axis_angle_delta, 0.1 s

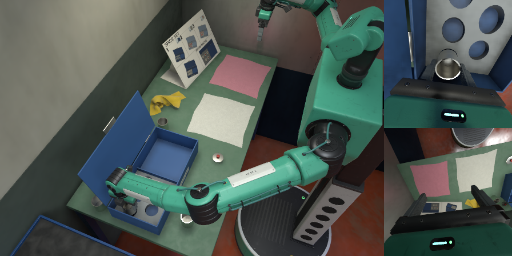R 413 -405 1288, 0 0 -100, 0 100 0, 110. L 715 476 935, -1 1 -100, -100 0 1, 55. Base. Camera 261 881 2135, 23 -58 -78, -93 -36 -1

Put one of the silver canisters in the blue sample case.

right position: 0.0 0.0 0.0
left position: 0.0 0.0 -0.5; gripper: 4.9
base: 0.0 0.0 0.0
